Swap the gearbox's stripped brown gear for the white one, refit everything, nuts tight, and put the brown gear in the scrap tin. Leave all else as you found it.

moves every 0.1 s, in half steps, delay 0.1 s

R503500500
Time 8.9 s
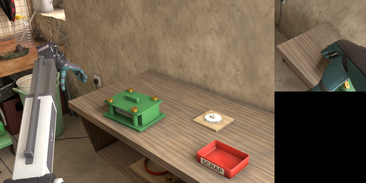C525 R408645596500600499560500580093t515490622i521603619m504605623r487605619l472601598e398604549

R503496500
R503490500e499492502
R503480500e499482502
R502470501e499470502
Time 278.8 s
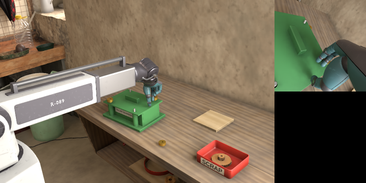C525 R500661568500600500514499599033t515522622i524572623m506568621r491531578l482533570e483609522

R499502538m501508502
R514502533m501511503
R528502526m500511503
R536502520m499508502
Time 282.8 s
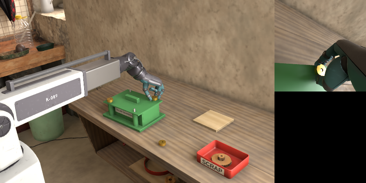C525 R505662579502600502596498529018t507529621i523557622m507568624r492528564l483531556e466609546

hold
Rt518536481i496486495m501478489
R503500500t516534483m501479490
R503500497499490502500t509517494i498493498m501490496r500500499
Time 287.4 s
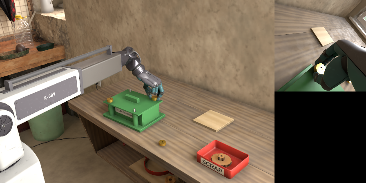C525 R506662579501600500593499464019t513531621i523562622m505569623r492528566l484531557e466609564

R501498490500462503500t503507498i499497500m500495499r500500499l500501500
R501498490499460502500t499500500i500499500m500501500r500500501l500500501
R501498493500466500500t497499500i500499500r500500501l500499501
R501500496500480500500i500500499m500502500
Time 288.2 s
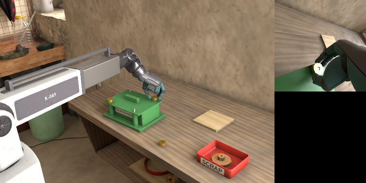C525 R506661578500600499600500493026t514528621i524566623m505570623r492528566l483530557e465607555

R483474545500476500500t501492501i500510501m501506500r499502507
R472494573500468500500i500504500m501502500r499502506l499500505
R465512594500462500500t501500501m500498500l499501507
R460522603500458500500r500501503
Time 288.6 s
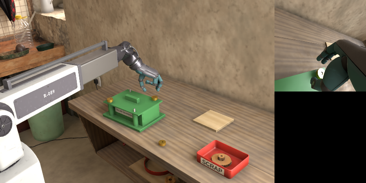C525 R501654587500600500600500509045t514518622i523577623m506579623r492529573l483531564e462603559

R458524606500456500500m500498500r500501503l500502505
R458526606502456501500r500501502
R460530603502458501500
R463542597503458500500
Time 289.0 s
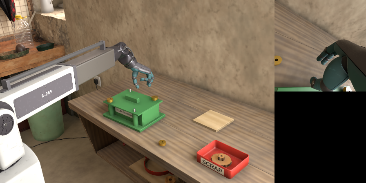C525 R492659610500600499592500540042t515519622i523576623m506576623r491531577l482532570e458607574

R466556587503456500500
R477568559502460501500
R489572532502468501500
R498552512503482500500
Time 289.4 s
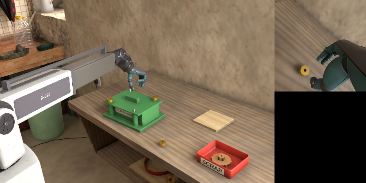C525 R485671628500600499575500567042t515519622i523576623m506576623r491531578l482532570e457617585

R500530500
R501512498502500501500
hold
R501500498
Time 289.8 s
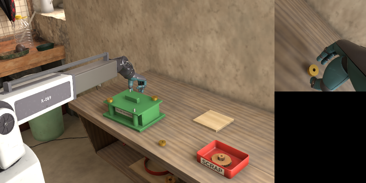C525 R484678630501600500569500572042t515519622i523576623m506576623r491531578l482532570e458624585

hold
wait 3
R503498497
hold
hold
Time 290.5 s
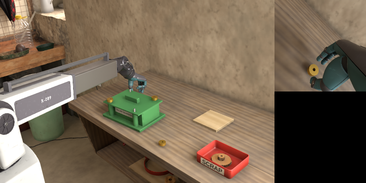C525 R484678630500600500569500572042t515519622i523576623m506576623r491531578l482532570e458624585

hold
R497518503t500504500i501498501m500496500
R495534506t500507500i501494501m500493500
R496524505t500510500i500491500m500490500
Rt500511500i500491500m500489500
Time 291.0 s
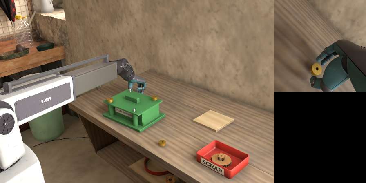C525 R483682630500600500569500572037t515522622i524574623m506573623r491531578l482532570e457627585

Rt500509500i500491500m500494500
Rt500499500m500499500
R503500500500498500500t500506498i499496499m500496498
Rt502515494i498493498m500491496r500499496l501499498
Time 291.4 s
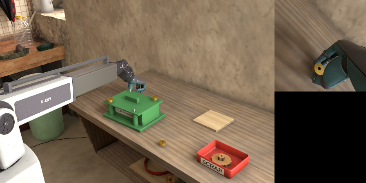C525 R483683631500600500569500572024t515527623i524566623m506567624r491531578l482532570e457628585

Rt502519493m500491496l501499496
R501500498i499493498r500499496l502499496
Ri499491498m499491497r500499496l502500496
Rt502516495i499490498r500499496l502500496
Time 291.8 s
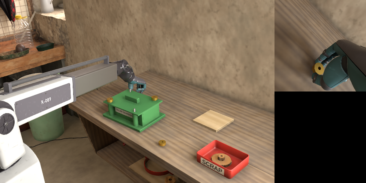C525 R483683631500600500569500573022t515529622i524566623m506566623r492530575l482531566e457628585

R501496498r500499496l501499496
R501486498r500499496l501499496
R501468498500494500500r500499496l500499496
R500438494500462500500
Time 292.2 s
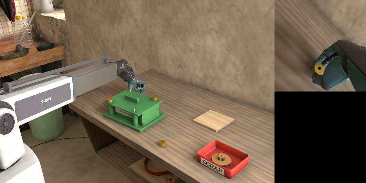C525 R483682631500600500569500573022t515529622i524565623m505565623r492529571l484530561e457627585

R499412483500428500500t501517495r500499496l500500498
R495404459499408502500t501519494i498489498m500490497r500500496l500501498
R487408434499400502500t502521492i498488497m500489496r500500496
R480426415502398501500t502523491i498487497m500488495
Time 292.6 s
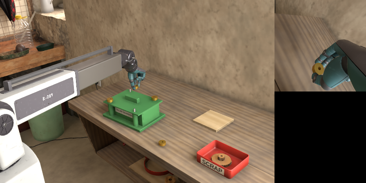C525 R482666626501600499529501596022t515529622i524565623m505565623r492528567l483530558e466612577

R478446408502402501500r500500497
R482462422500422503500
R490474444500446503500
R495488469497470503500
